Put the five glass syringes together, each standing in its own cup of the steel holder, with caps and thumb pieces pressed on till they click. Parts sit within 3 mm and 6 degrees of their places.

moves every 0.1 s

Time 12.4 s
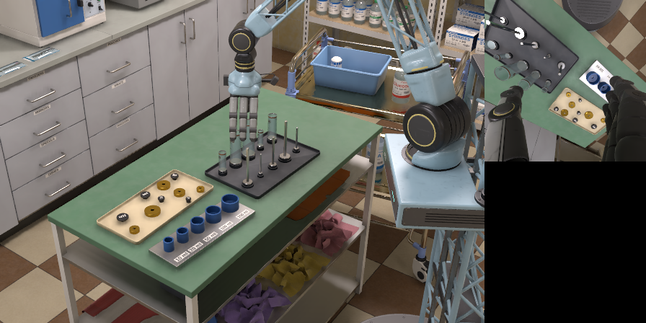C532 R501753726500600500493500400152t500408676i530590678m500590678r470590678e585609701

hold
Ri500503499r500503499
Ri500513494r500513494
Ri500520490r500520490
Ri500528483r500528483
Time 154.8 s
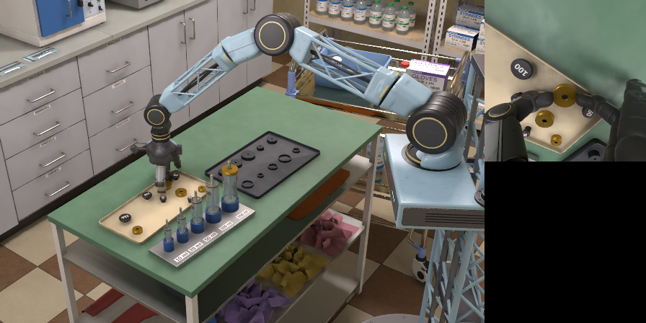C532 R434815728500600500506500600036t500468659i530613667m500528660r470613667e524676711

R500498500i500496503r500496503
R500494500i500492505r500498501
R501481499500497500500
R502467498500493500500i500497502
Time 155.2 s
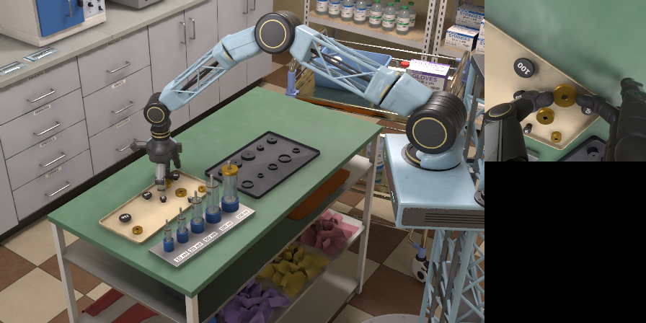C532 R434812728500600500504500600036t500469659i530605672m500528660r470608670e525673711

R507455493500488500500i500497501r500497502
R515452485500484500500r500495503
R523456477500483500500e523457498
R528463471499484499500i500496502
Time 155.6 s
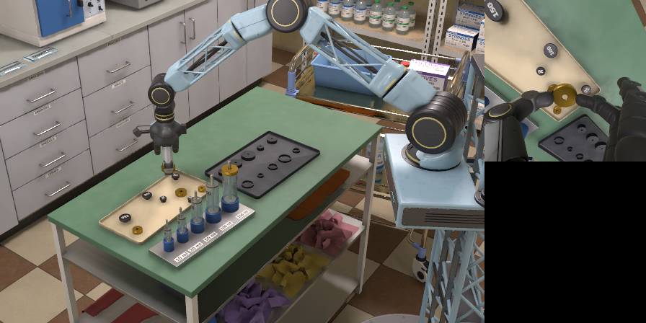C532 R440793722499600501483499599036t500469659i530602673m500528660r470604672e534656709

R531469469499484499500i500495502r500498501
R533471467500484499500
R534471466500485499500i500496502r500498501
R534471466499485499500
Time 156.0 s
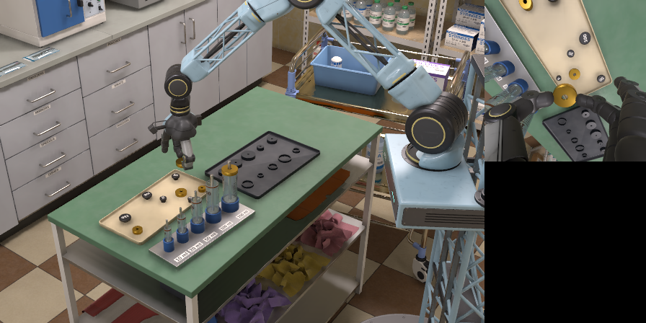C532 R453780708499600501461499592036t500469659i530597675m500528660r470602673e545638705

R534471466499485499500e528468492
R534471466499485499500i500499500r500498501e529470491
R533471466499484499500e529471489
R532472466500484499500e528473488
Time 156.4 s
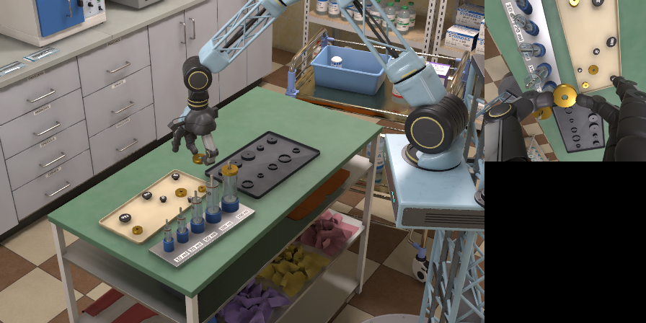C532 R468767694499600500440499580036t500469659i530595676m500528660r470600674e558624700

R530479469500485499500
R526488474499486499500
R515500484499490498500
R505509494499495498500t500508496r500498500
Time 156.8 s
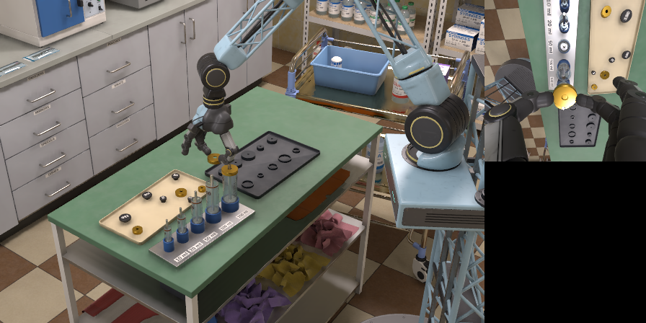C532 R479761683499600501426499567036t500469659i530595676m500528660r470600674e566617696

R500509499499498499500
Rr500498501
Rr500497501
hold
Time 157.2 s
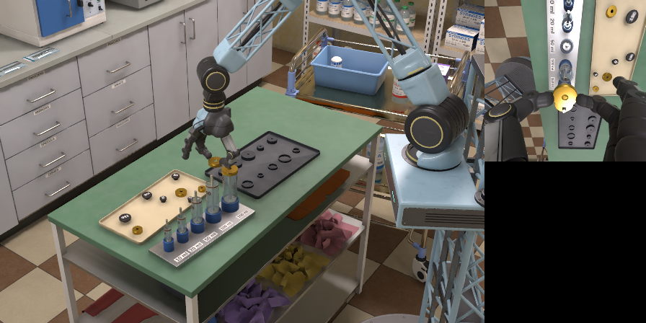C532 R479764682500600500424500565036t500469658i530595676m500528660r470597675e565618697

R499502499
R495510494
R491518489
R491521491
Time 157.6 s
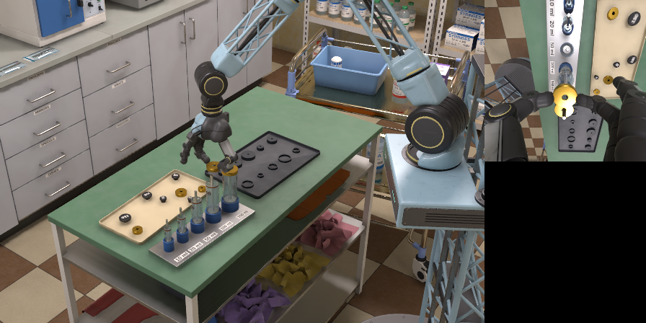C532 R477768680500600500424500565036t500469658i530595676m500528660r470595676e561621697

R495518495
R499514499
R500514500
R500516500
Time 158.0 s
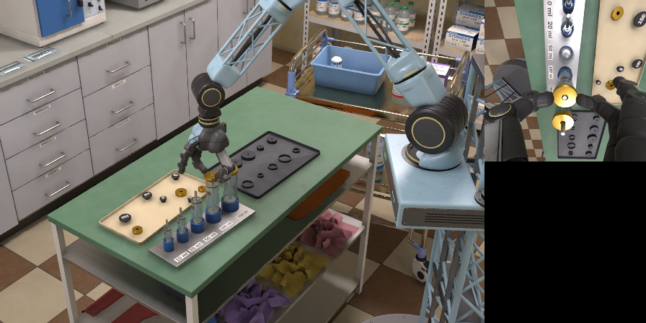C532 R475774679500600500424501566036t500469658i530595676m500528660r470595676e556624696

R500517500e491508503
R500516500e492508503
R501515500e492507502
R501514500e493507501
